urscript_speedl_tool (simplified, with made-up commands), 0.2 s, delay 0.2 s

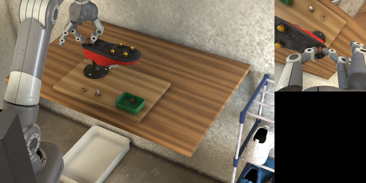R -240 1020 1570, 0 100 0, -100 0 9, 11, tips 0 -19 175, 30 102 173, 0 14 176, -30 102 173. Camera 1211, -2 64 77, 100 3 0

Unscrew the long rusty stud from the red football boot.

speedl(in_tool([0.003, 0.003, 0.004, -0.01, 0.00, -0.89]), a=5)
rq_move(237)
set_thumb([0.000, -0.060, 0.021])
set_index([0.000, 0.013, -0.009])
set_middle([0.000, 0.087, 0.036])
set_ring([0.000, 0.017, -0.005])
